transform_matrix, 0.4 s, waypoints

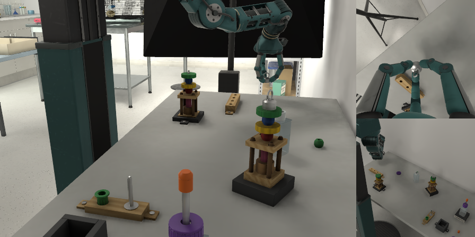R 408 379 82, 0 1 -100, 44 -90 0, 19, tips 0 -16 152, 16 9 152, -17 10 152. Base. Camera 494 -932 372, -29 90 -33, 95 30 -1
matrix: 0.896 0.445 0.004 0.408 0.445 -0.896 0.006 0.379 0.006 -0.004 -1.000 0.082; gripper: 0.019; thumb: 0.000 -0.016 0.152; index: 0.016 0.009 0.152; middle: -0.017 0.010 0.152
base: 0.000 0.000 0.000

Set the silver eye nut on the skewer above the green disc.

matrix: 0.853 0.521 -0.001 0.408 0.521 -0.853 0.001 0.368 0.000 -0.002 -1.000 0.101; gripper: 0.004; thumb: 0.000 -0.005 0.147; index: 0.003 0.002 0.146; middle: -0.004 0.002 0.145
